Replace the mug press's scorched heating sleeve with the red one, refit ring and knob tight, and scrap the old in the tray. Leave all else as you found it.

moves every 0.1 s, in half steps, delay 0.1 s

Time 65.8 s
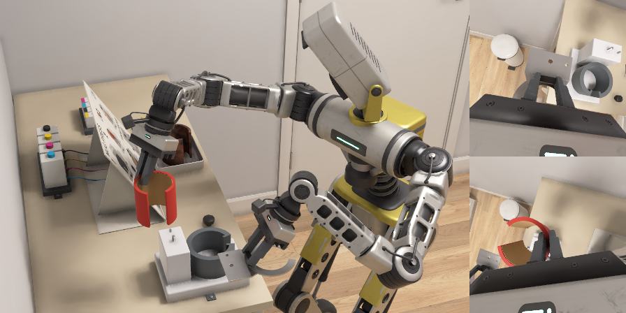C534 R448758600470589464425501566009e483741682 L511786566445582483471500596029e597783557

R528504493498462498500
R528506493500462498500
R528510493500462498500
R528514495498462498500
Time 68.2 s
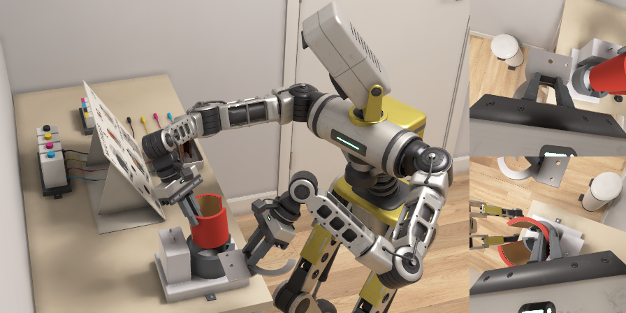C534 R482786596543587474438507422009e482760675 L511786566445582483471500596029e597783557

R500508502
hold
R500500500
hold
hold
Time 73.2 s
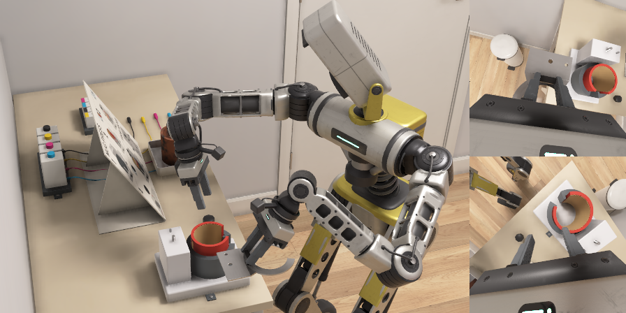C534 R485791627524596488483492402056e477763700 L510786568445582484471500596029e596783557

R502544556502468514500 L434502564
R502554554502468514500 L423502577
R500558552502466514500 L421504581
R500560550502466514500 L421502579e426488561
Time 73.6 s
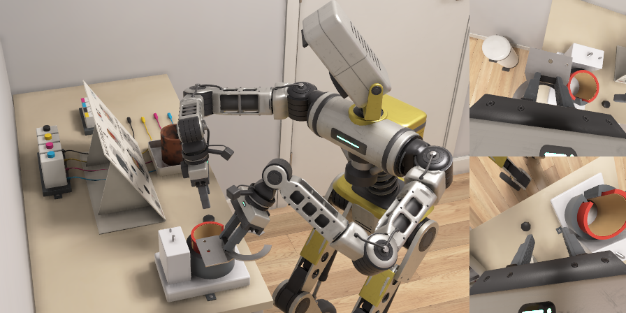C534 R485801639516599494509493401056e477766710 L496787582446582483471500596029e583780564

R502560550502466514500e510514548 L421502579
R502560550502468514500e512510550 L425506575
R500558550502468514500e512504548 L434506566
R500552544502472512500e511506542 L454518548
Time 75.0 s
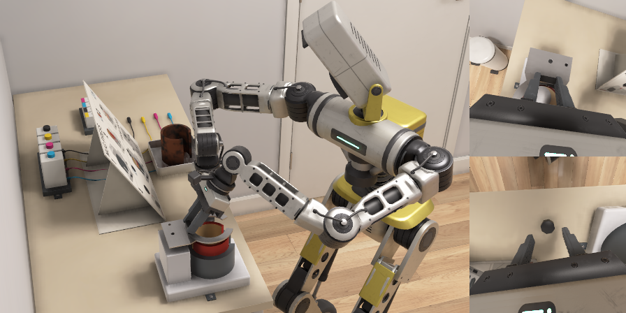C534 R485822656500600500546500411056e482771728 L475793603445582483471500596029e565777584

R500532502 L502508500498498500500
R500540502 L502512500
R500538500 L500510500
R500534500
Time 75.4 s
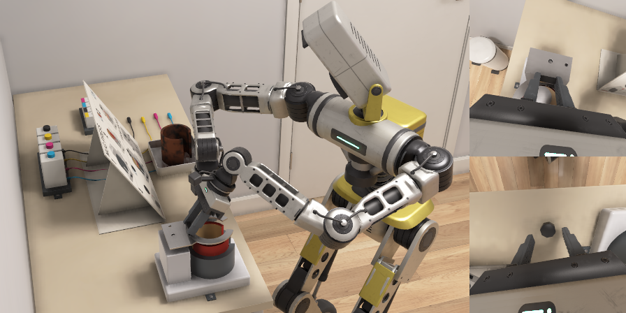C534 R485827656500600500546500411056e482773728 L475795603445582482470501595029e565778584

R500528500
R500516500
hold
hold
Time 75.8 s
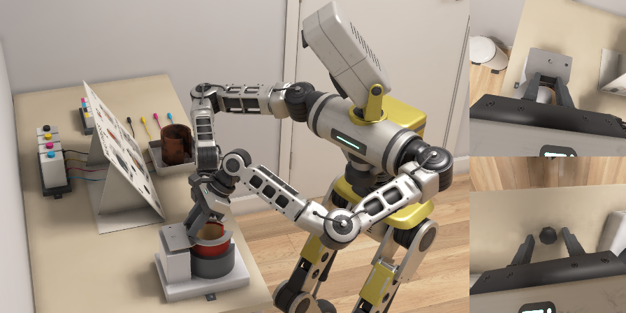C534 R485833656500600500546500411056e482774728 L475796603446582482470501595029e565778584

R500500500500498500460
R500500500500498500460
R500500500500500500462
hold
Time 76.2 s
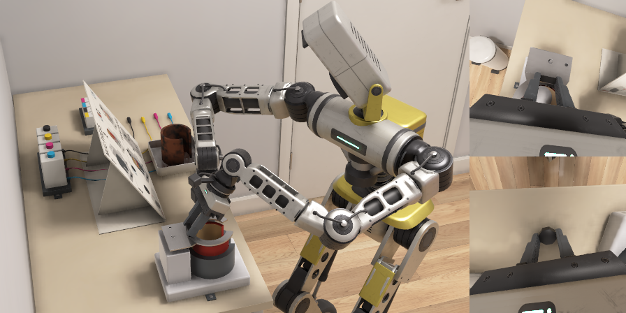C534 R485833656500600500547500412032e482774728 L475796603446582482470501595029e565778584

hold
hold
R500484500 L500506502
R500470500 L500514502
R500464500 L500516500
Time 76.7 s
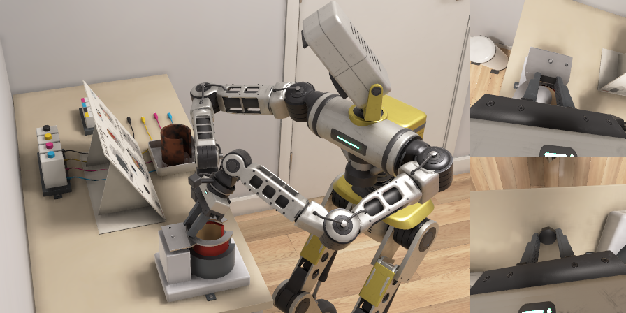C534 R485831656500600500547500412032e482774728 L475797603445582482470501595029e565779584

R500468500 L500518498
R500480500
hold
L500504498498500500500
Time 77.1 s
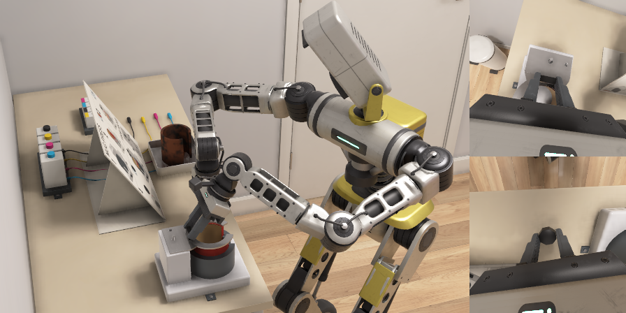C534 R485825656500600500547500412032e482772728 L475799603445582483470500595029e566780584

hold
hold
hold
L500506498498500498523
hold
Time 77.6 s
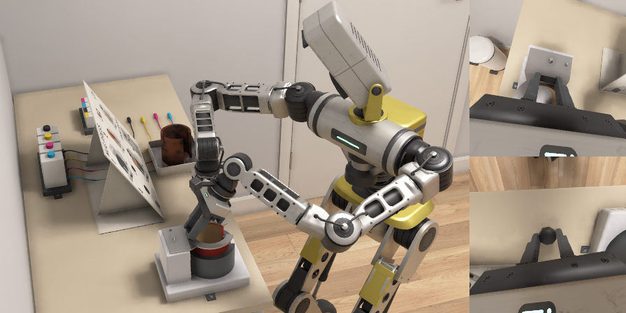C534 R485825656500600500547500412032e482772728 L475799603445581483470500595029e566780583

hold
L500498502500500500500
R498496498 L502494502
R493482484500496500500 L512480504
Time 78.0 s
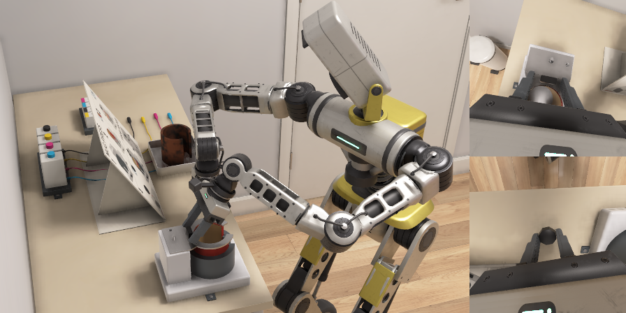C534 R485825656500600500547500412032e482772728 L475799603445582482470501595052e566780584

R489466468500490500500 L528464503
R484446451500486500500 L545456484
R478430437500482500500e480476433 L561460462
R476422429500480500500e481470423 L568474436
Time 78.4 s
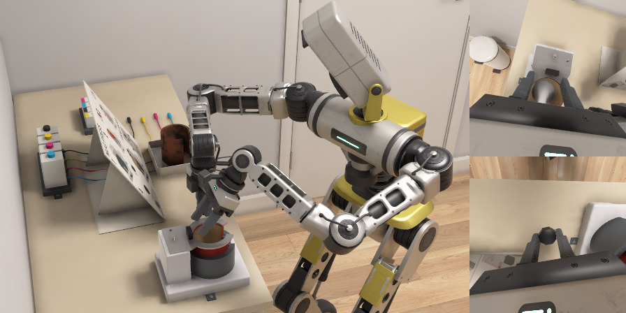C534 R482817648500600499553499415032e480771721 L482792601445582482470501595052e568779580

R476420429500478502500 L569486420
R475424425500478502500e493462416 L571490411e539506461
R473432421500478500500e497442418 L571490411502502498500e572514443
R469442415500480500500e505438416 L571492413502502500500e578508443
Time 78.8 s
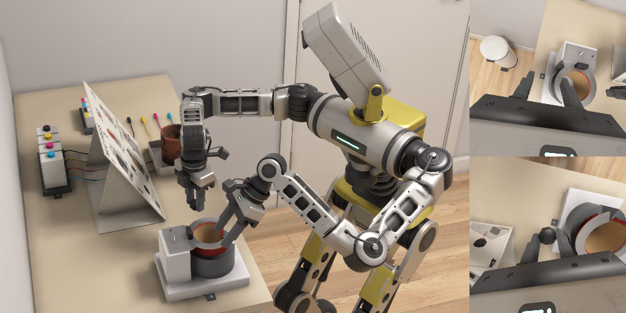C534 R477800632500600500566500425032e477764704 L497788585445582482470501595052e579782568

R467452409500480502500e513456408 L569492416
R467464403500478502500e523468399 L554494434
R467474403498480502500 L538496451
R469488413498482502500 L519498473
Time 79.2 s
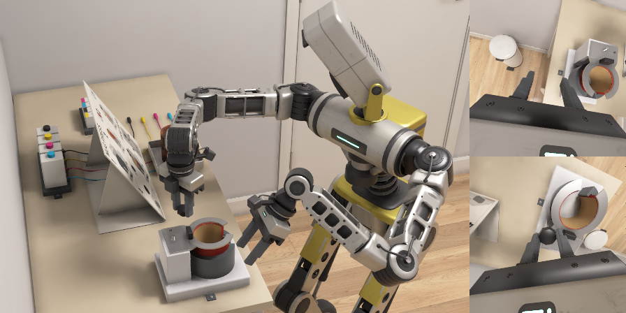C534 R470791612500600501577500436032e480754684 L510786569445582483471500596052e594783558

R474500429498486502500 L506498492
R483520459500492500500 L500500500500500500500
R493532484500496500500
R498528498
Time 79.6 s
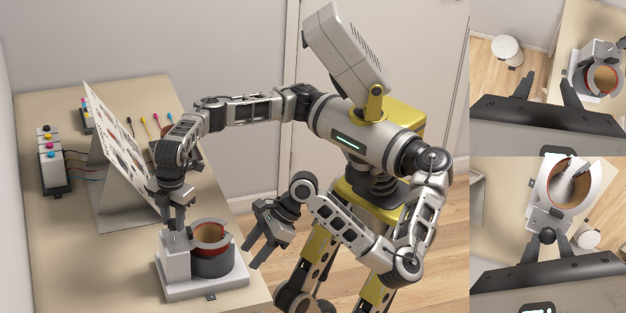C534 R466792600500600501582500443032e487751667 L512786566445582483471500596052e597783557

hold
R500502500
hold
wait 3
R498506498
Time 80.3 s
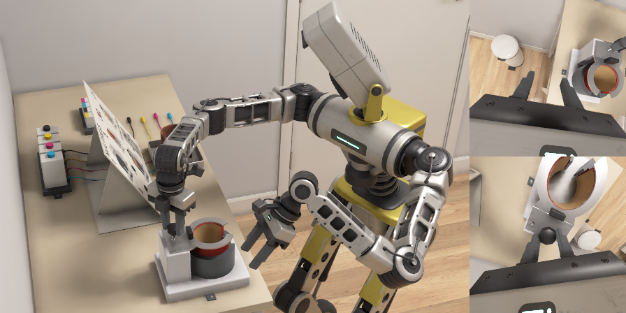C534 R466794600500600500583500444032e486753668 L512786566445582483471500596052e597783557

R498512496
R498514496
R500512498
hold
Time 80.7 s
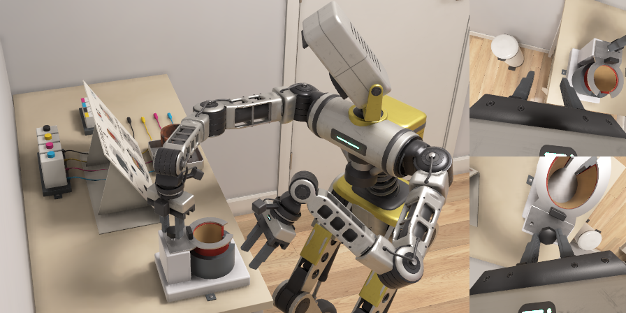C534 R465796599500600500583500444032e486754667 L512786566445582483471500596052e597783557

R500502502
hold
hold
R500506500
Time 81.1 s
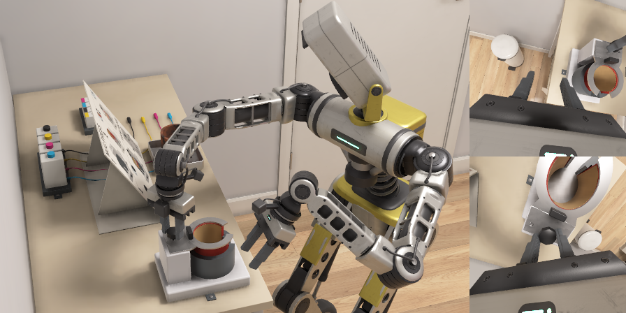C534 R465797600500600500583500444032e486754667 L512786567445582483471500596052e597783557

R500510500500506500500
R500508500500534500500
R500504500500568502500
R500504500500592500500
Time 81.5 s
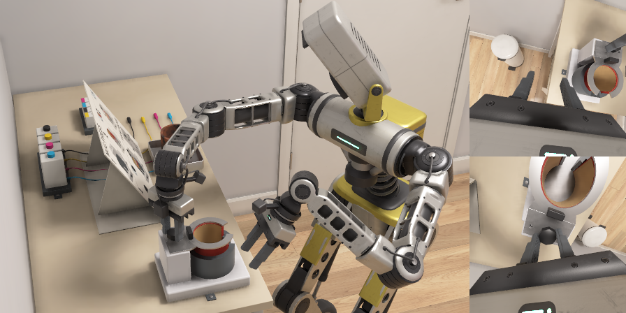C534 R465798599500600500572500431032e486755667 L512786567445582483471500596052e597783557

R500504500500602500500
R500504500500606500500
R500504500500606500500
R500504498500606500500
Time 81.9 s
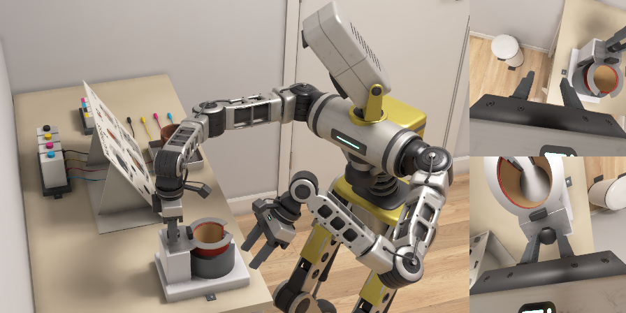C534 R465798600500600500507500400032e486755668 L512786567445582483471500596052e597783557

R502504498500608500500
R502504498500608500500
R500504498500608500500
R500504496500608500500
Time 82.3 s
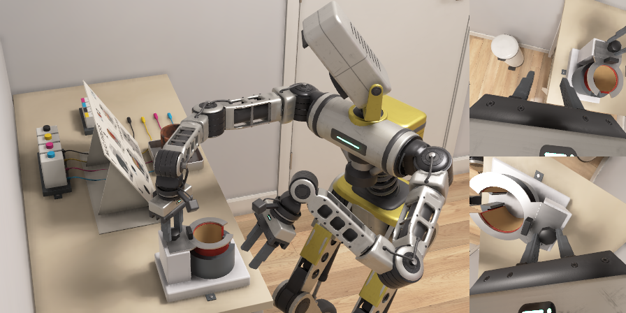C534 R465798600500600500434500424032e486755668 L512786567445582483471500596052e597783557

R500504496500608500500
R500504496500606500500
R500504496500606500500
R498504496500608500500
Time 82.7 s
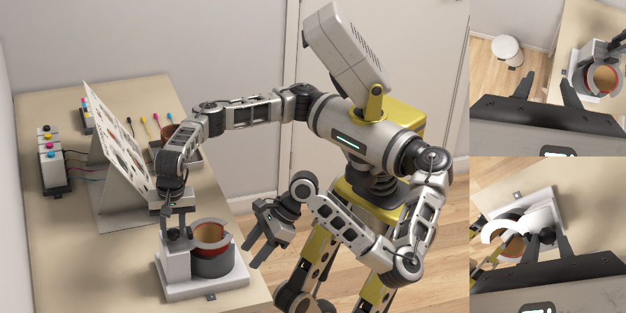C534 R466798600500600500400500492032e486756668 L512786567445582483471500596052e597783557

R498504496500608500500
R498504494500608500500
R498504494500608500500
R496504496500608502500
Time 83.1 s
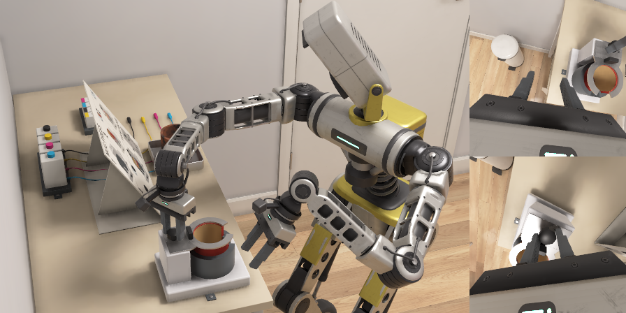C534 R466798600500600500424500565032e486756668 L512786567445582483471500596052e597783557

R496504496500608502500
R496502496500608502500
R496502496500608502500
R496502498500608502500
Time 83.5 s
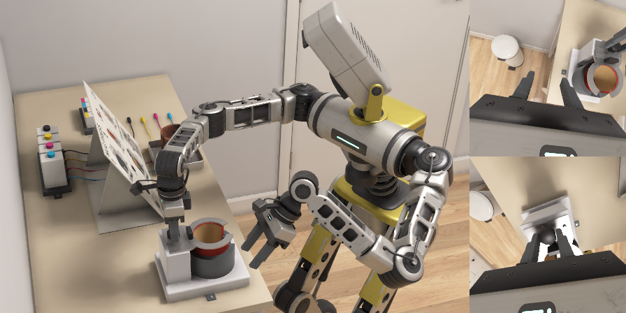C534 R466798600501600500492500600032e486756668 L512786567445582483471500596052e597783557

R494502498500608502500
R494502498500608502500
R496502498500608502500
R496502500500608500500
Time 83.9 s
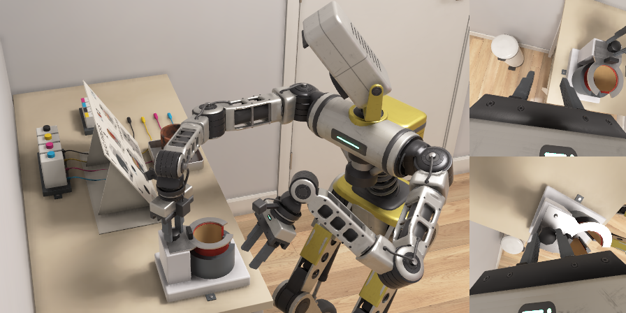C534 R466798599500600500564500577032e486756667 L512786567445582483471500596052e597783557

R496502500500606500500
R496502500502600500500
R496502500502586500500
R498502500500552500500
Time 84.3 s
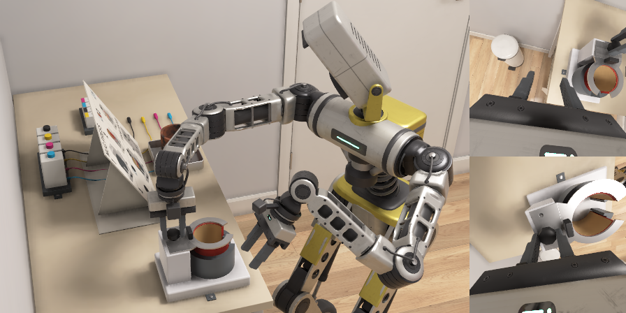C534 R466798599500600500599500513032e486757667 L512786567445582483471500596052e597783557

R498502502500520500500
hold
hold
R498502500500500500512
hold
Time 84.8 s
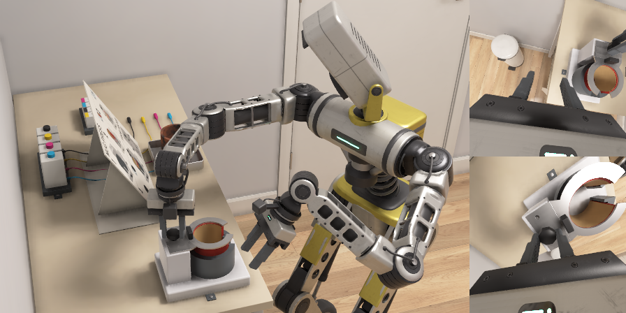C534 R466798599500600500600500498032e486757667 L512786566445582483471500596052e597783557

hold
hold
R500500500500494500500
R500500500500464500500
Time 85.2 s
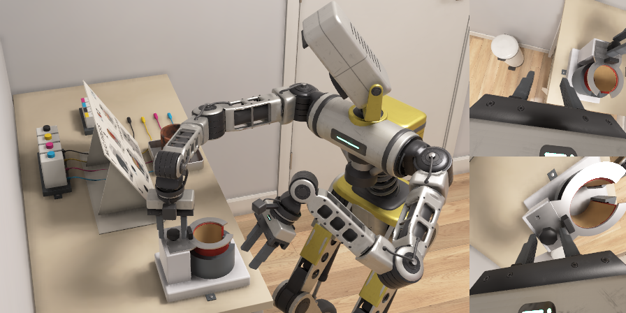C534 R465798599500600500600500498044e486757667 L512786566445582483471500596052e597783557

R500500500500430500500
R500498500500406500500
R500498500500396500500
R500500500500392500500
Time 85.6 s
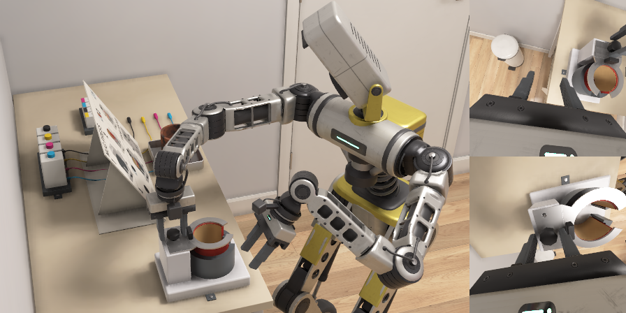C534 R465798599500600500591500541044e486756667 L512786566445582483471500596052e597783557

R500502500500390500500
R500500500500390500500
R502500500500390500500
R502500500500390500500
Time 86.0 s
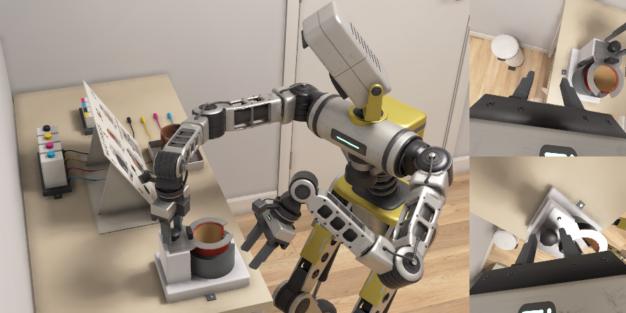C534 R465798600500600500534500594044e486756667 L512786566445582483471500596052e597783557

R500500500500390500500
R498500500500390500500
R500500500500390500500
R500500500500390500500
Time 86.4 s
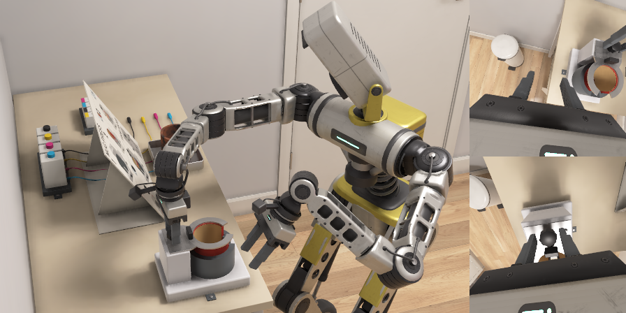C534 R465798600500600500455500589044e486756667 L512786566445582483471500596052e597783557

R500500500500390500500
R500500500500392500500
R500500500500390500500
R500500500500390500500
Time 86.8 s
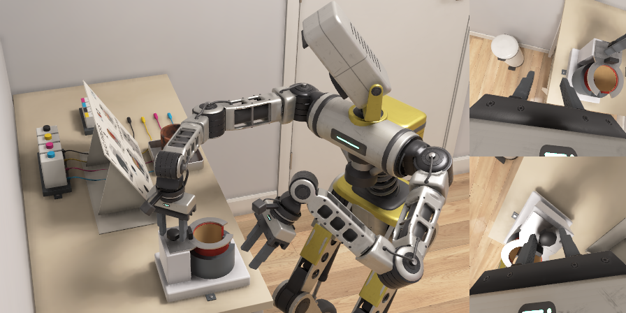C534 R465798599500600500404500529044e486756667 L512786566445582483471500596052e597783557

R500500500500390500500
R500500500500390498500
R500500500500390498500
R500500500500390500500
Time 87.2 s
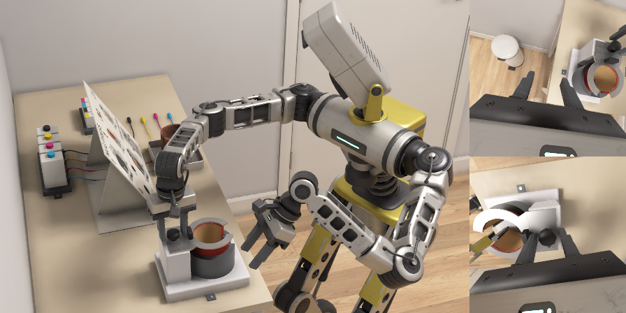C534 R465798600500600500413500451044e486755668 L512786566445582483471500596052e597783557

R500500500500390500500
R500498500500390500500
R500500500500392500500
R500500500500392500500
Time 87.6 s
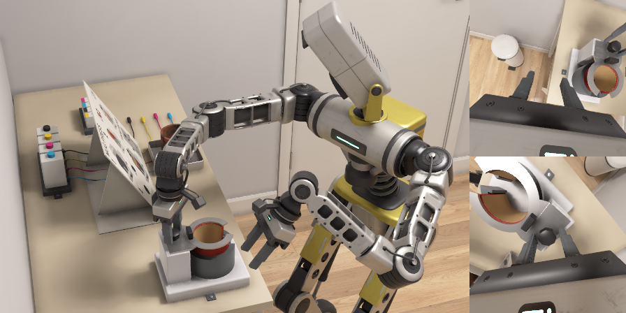C534 R465798600500600500475500403044e486755668 L512786566445582483471500596052e597783557

R500500500500392500500
R500500500500398500500
R500500500500412500500
R498500500500448500500
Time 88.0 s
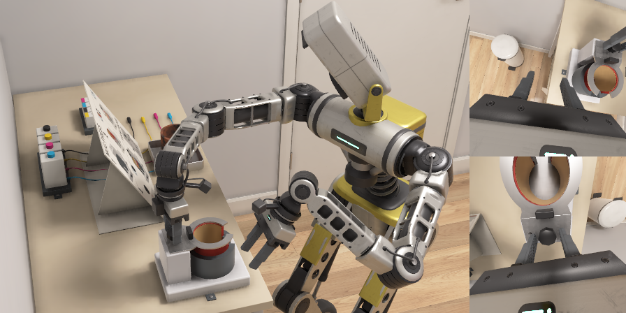C534 R465798600500600500551500414044e486755668 L512786566445582483471500596052e597783557

R498500500500482500500
R500500500
hold
R500500500500500500460
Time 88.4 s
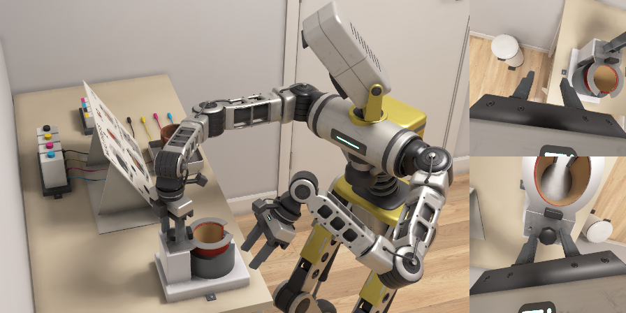C534 R465798600500600500569500428044e486755668 L512786566445582483471500596052e597783557

R500500500500500500460
R500500500500500500464
hold
R500500500500506500500
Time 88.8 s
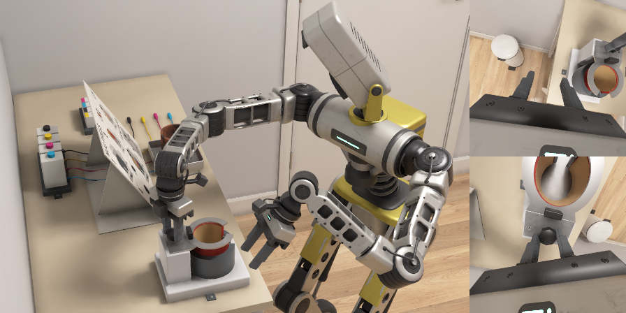C534 R465798599500600500569500428032e486755668 L512786566445582483471500596052e597783557

R500500500500536500500
R500500500500570500500
R500500500500594500500
R500500500500604500500
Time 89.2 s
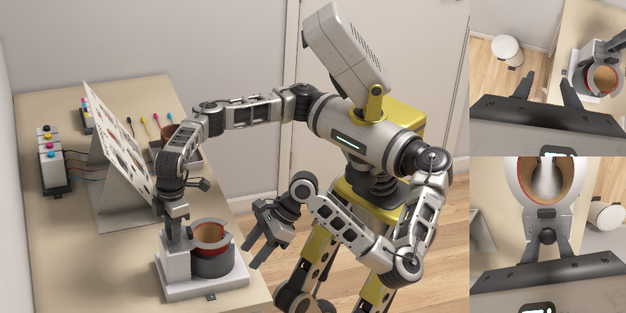C534 R465798600500600500541500409032e486755668 L512786567445582483471500596052e597783557

R500500500500608500500
R500500498500610500500
R500500498500610500500
R500500498500610500500
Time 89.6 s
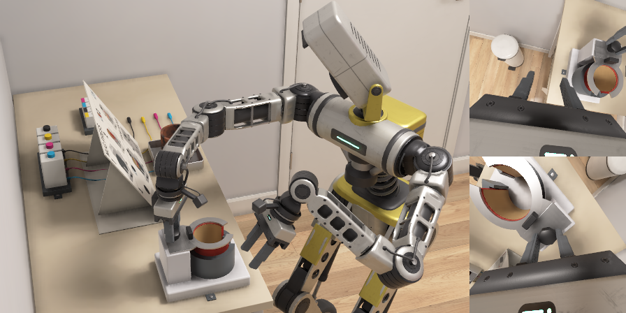C534 R465798600500600500463500407032e486755668 L512786567445582483471500596052e597783557

R500500498500610500500
R500500496500610500500
R500500496500610500500
R500500496500610500500
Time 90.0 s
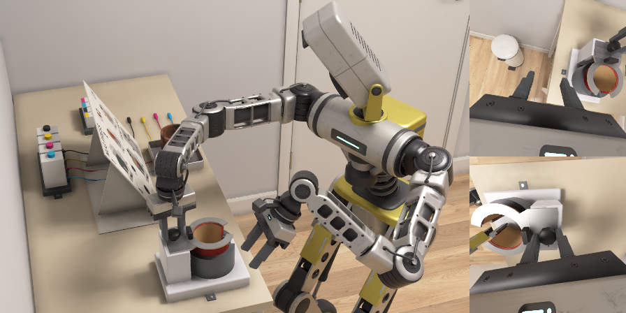C534 R465798600500600500407500462032e486755668 L512786567445582483471500596052e597783557

R498500496498610500500
R498500496498610500500
R498500496500610502500
R498500496500610502500
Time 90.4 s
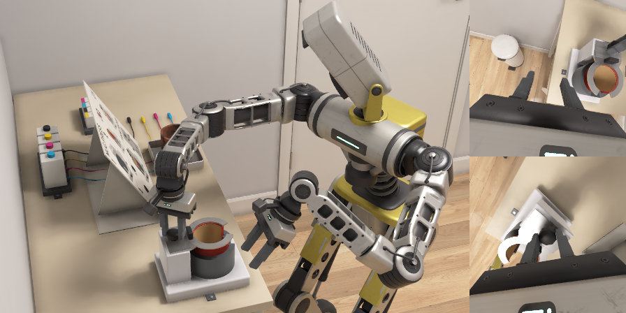C534 R466798600500600500409500541032e486756668 L512786567445582483471500596052e597783557

R496500496500610502500
R496500496500610502500
R496500496500610502500
R496500496500610502500
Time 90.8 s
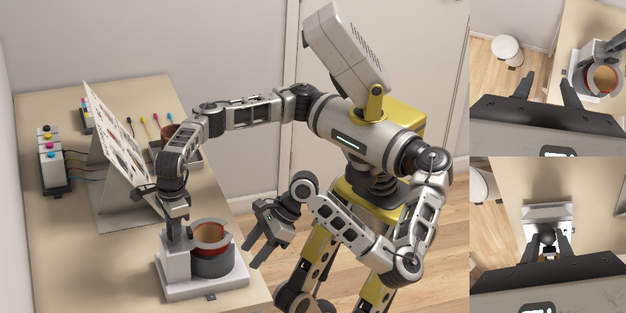C534 R466798600501600500466500594032e486756668 L512786567445582483471500596052e597783557

R496500498500610502500
R496500498500610502500
R496500498502610502500
R496500498502610502500
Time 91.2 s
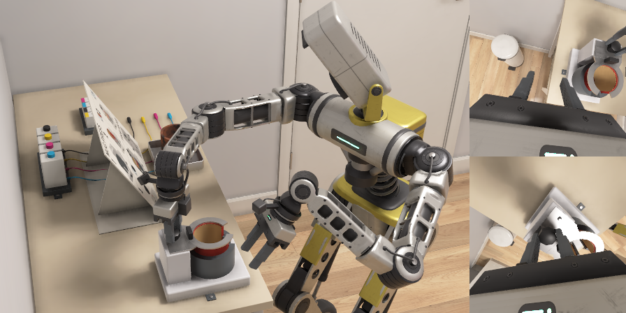C534 R466798600501600500545500590032e486756668 L512786567445582483471500596052e597783557

R496500500502610502500
R496500500500610500500
R496500500500602500500
R496500500500588500500
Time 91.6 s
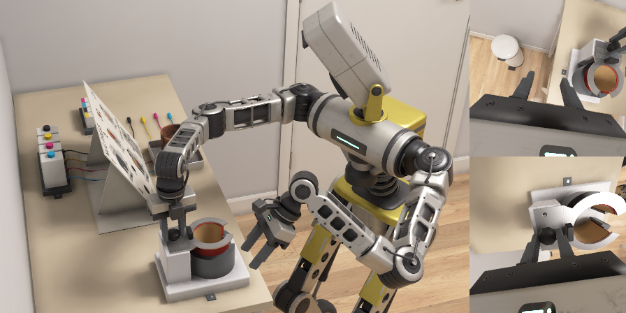C534 R466798599500600500595500530032e486756668 L512786566445582483471500596052e597783557

R498500500500554500500
hold
hold
hold
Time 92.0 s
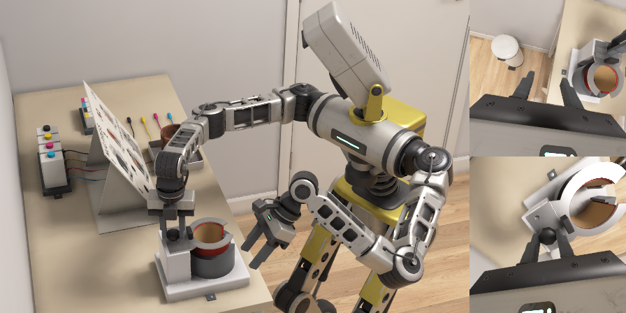C534 R466799599500600500600500499032e486756667 L512786566445582483471500596052e597783557

R498500500500500500512
hold
hold
hold
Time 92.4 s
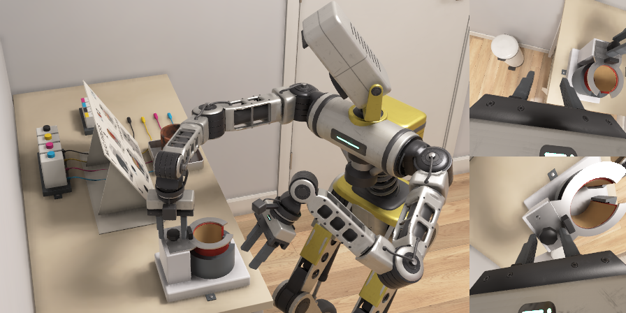C534 R465799599500600500600500498044e486756667 L511786566445582483471500596052e597783557

R500500500500480500500
R500500500500446500500
R500500500500416500500
R500500500500400500500
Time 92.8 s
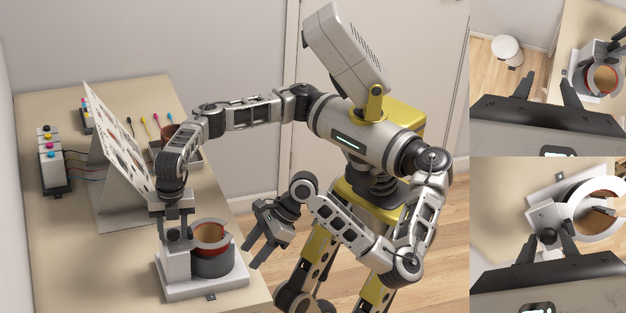C534 R465799599500600500597500524044e486756667 L512786566445582483471500596052e597783557

R500500500500394500500
R500500500500390500500
R500500500500390500500
R500500500500390500500
